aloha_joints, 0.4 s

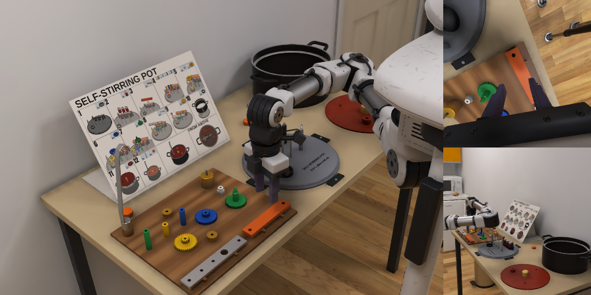R joints 35 95 -76 136 104 -95 18, 507 181 83, 0 0 -100, -100 10 0, 44. Torso joints 540. Base. Camera -193 831 835, 67 -50 -54, -63 -78 -6
[0.605, 1.667, -1.330, 2.375, 1.815, -1.665, 0.320, 0.40, 0.540, 0.000, 0.000, 0.000]

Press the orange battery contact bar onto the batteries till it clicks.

[0.553, 1.619, -1.388, 2.411, 1.743, -1.646, 0.185, 0.40, 0.540, 0.000, 0.000, 0.000]
